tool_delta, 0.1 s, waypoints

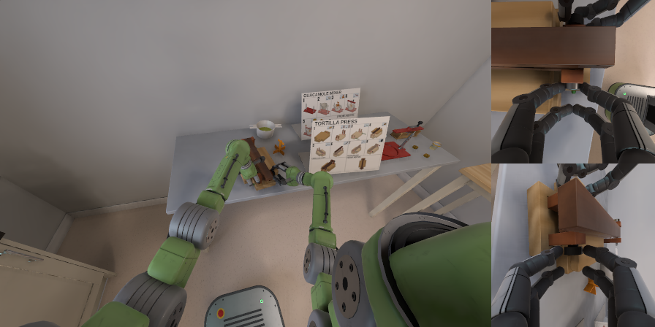R 161 661 541, -55 54 64, -18 -82 54, 28, tips 18 -22 146, 18 23 147, -18 22 146, -18 -22 146. L 37 661 498, 27 95 16, 33 7 -94, 19, tips 18 16 147, 18 -19 146, -18 -7 143, -18 7 143. Base. Camera 730, 0 74 68, 100 0 0

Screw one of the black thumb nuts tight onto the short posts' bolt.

R500501501522501506492t500503500i500496500m500496500r500503500 L500499500500500500485t500490496i502514495m500503499r500497499 B500500500
